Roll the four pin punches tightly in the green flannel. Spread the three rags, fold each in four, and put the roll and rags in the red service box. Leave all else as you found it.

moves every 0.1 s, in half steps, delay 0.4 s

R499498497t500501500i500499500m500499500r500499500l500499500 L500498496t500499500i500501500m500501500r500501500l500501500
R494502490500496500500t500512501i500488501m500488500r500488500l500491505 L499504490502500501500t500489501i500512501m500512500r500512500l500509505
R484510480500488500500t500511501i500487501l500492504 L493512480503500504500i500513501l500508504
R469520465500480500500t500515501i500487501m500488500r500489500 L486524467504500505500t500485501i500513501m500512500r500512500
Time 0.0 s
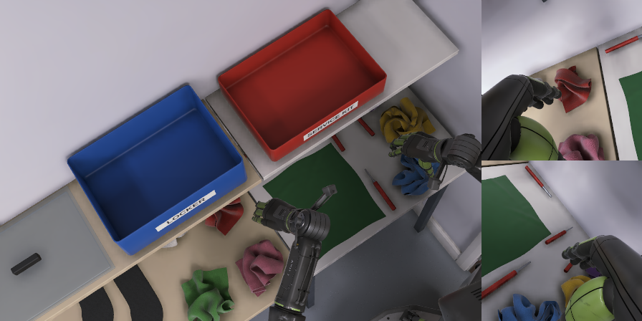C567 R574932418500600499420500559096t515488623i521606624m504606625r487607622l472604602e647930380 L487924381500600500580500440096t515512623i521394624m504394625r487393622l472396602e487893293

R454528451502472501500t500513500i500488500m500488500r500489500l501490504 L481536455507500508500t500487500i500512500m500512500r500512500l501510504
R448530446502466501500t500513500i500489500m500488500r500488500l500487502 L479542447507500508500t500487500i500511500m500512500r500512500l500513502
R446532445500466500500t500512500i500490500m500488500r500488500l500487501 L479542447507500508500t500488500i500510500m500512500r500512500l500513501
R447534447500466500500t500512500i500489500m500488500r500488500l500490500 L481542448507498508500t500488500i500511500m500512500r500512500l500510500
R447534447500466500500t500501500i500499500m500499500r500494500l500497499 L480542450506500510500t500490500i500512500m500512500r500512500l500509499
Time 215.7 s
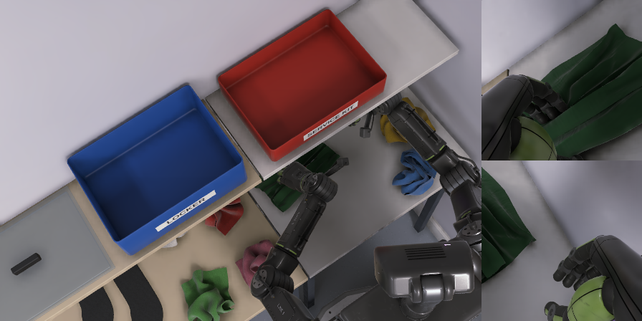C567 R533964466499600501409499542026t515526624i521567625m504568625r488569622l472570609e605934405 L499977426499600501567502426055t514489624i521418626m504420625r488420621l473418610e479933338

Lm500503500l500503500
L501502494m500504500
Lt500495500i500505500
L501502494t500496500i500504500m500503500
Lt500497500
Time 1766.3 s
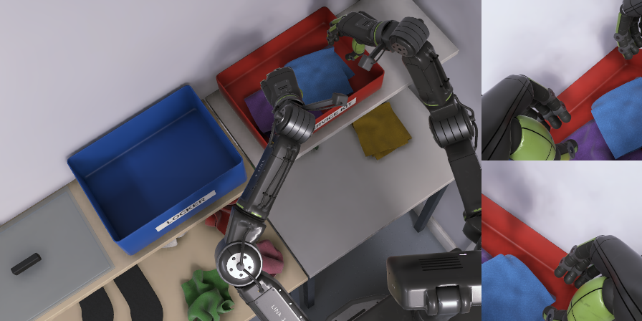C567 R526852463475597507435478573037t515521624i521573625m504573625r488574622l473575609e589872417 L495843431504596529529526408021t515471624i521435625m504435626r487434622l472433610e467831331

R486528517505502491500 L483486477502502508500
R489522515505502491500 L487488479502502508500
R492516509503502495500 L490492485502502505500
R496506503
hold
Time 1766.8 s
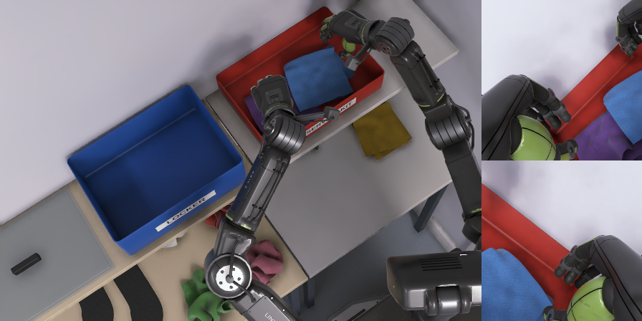C567 R522859469482598511435480574037t515521624i521573625m504573625r488574622l473575609e587873417 L489840425497596529523529407021t515471624i521435625m504435626r487434622l472433610e462830325

hold
hold
L500498496
R499498497
hold
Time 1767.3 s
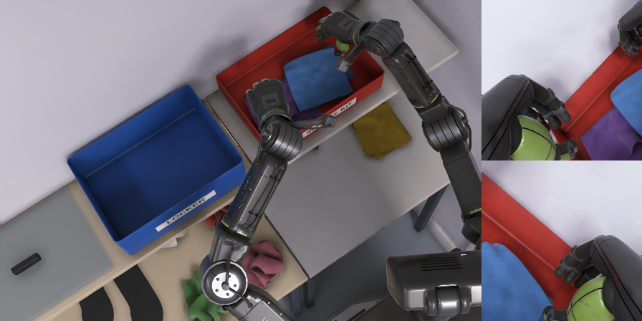C567 R520863472486598513435481574037t515521624i521573625m504573625r488574622l473575609e586874417 L487838422494595531521531407021t515471624i521435625m504435626r487434622l472433610e460829322

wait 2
R501500498
R501504498501500498500
R501508498
R498508499
R498508499498500499500
R498508499
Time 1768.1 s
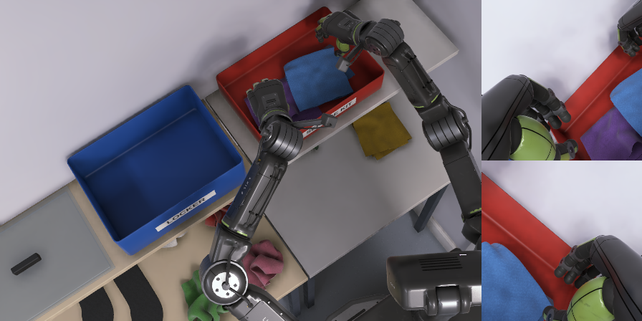C567 R520864472486598513435481574037t515521624i521573625m504573625r488574622l473575609e586874417 L487838422494595530521531407021t515471624i521435625m504435626r487434622l472433610e460829322

R498508499
R498508499501500498500
R500508500
R500508500
R498508499
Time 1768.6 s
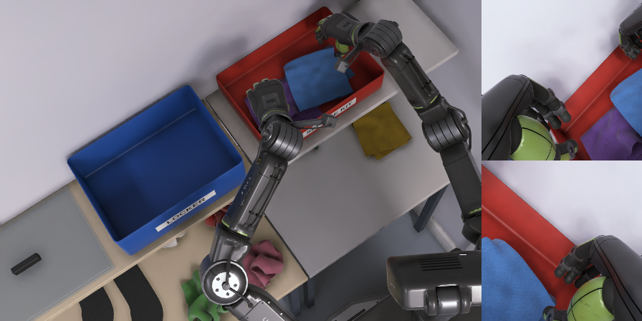C567 R520866473487598513435482574037t515521624i521573625m504573625r488574622l473575609e586875417 L487838422494595530521531407021t515471624i521435625m504435626r487434622l472433610e460829322

R498508499
R499510497498500499500
R501510498
R500508500501500498500
R500506500501500498500
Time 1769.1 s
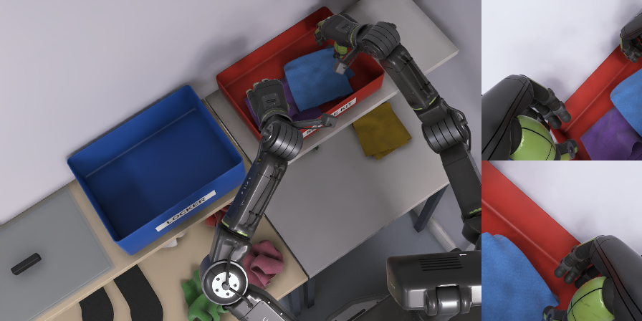C567 R520870474488598513435482574037t515521624i521573625m504573625r488574622l473575609e586877417 L487838422494595531521531407021t515471624i521435625m504435626r487434622l472433610e460829322

R498508499
R498508499
R498508499
R498508499
R500508500499500497500
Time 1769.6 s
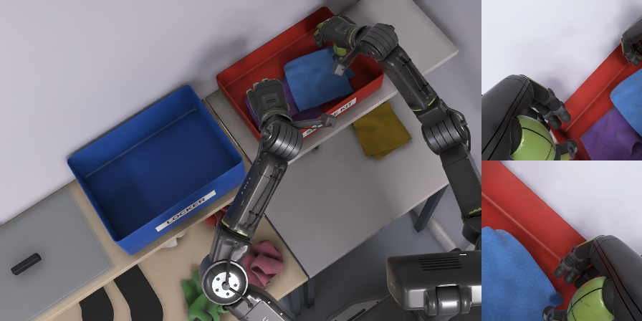C567 R520872474489599512435483574037t515521624i521573625m504573625r488574622l473575609e586878416 L487838422494595530521531407021t515471624i521435625m504435626r487434622l472433610e460829322

R500508500
R499504497
hold
hold
Rt500505500i500495500m500495500r500495500l500496500
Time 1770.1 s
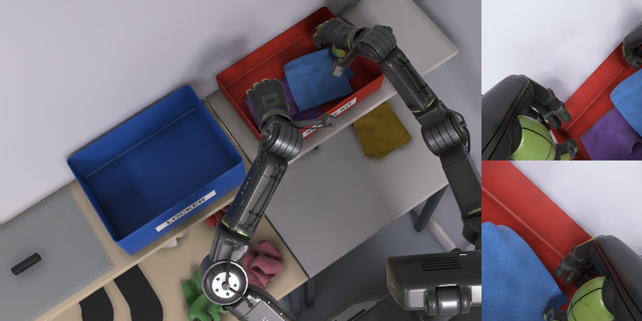C567 R519876475490599512434485574037t515521624i521573625m504573625r488574622l473575609e586880416 L487838422494595530521531407021t515471624i521435625m504435626r487434622l472433610e460829322

R499498497r500494500l500495500
R498498499i500495500m500495500r500494500
R498498499t500504500i500495500m500495500r500494500l500495500
Ri500495500m500495500r500494500l500495500
R499498497t500503500i500495500m500495500r500494500l500495500
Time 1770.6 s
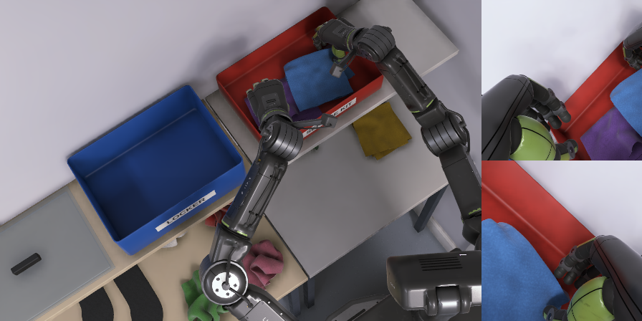C567 R519877475490599512434485574033t515523624i521571625m504571625r488571622l473573609e586880416 L487838422494595531521531407021t515471624i521435625m504435626r487434622l472433610e460829322

R498498499t499503500i500494500m500495500r500494500l500495500
R498498499t499504500i500494500m500495500r500494500l500495500
R498498499497500501500i500494500m500495500r500494500l500495500
Rt500504500i500494500m500495500r500494499l500495500
R499500497t500504500i500494500m500495500r500494499l500495500
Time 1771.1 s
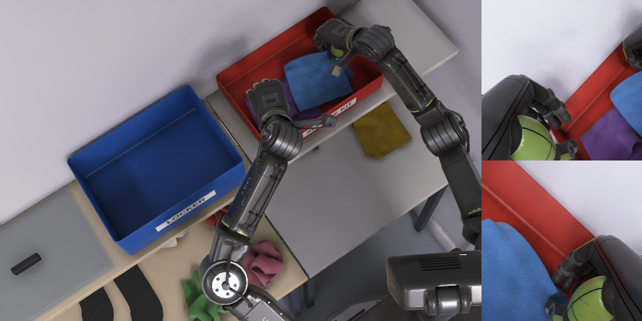C567 R519877476490599512434485574020t516528624i521563626m504563625r488562622l473566609e586880416 L487838422494595530521531407021t515471624i521435625m504435626r487434622l472433610e460829322

R499500497t500504500i500494500m500494500r500494500l500495500
R500498500t500504500i500493499m500494499l500495500
R500498500t500504500i500493498m500494499r500495500l500495500
Rt500505500m500495500l500495500
R499498497t500505500m500496500l500495500
